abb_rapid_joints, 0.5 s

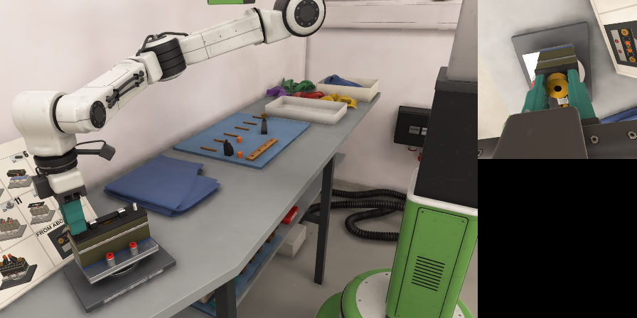R joints -42 76 -90 70 77 -85 41, 540 610 1001, 0 0 -100, 95 -33 0, 26. Torso joints 551. Base. Camera -35 934 1397, 47 -78 -42, -86 -50 -3
MoveAbsJ [-42.2,76.0,-90.1,69.6,77.1,-85.2,41.4], vmax, fine, tool0;
g_MoveTo 26.2;
Set_torso [551.3];
Set_base [0.0,0.0,0.0];

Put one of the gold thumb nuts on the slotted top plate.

MoveAbsJ [-42.4,75.2,-90.0,69.0,76.3,-84.9,44.3], vmax, fine, tool0;
g_MoveTo 0.0;
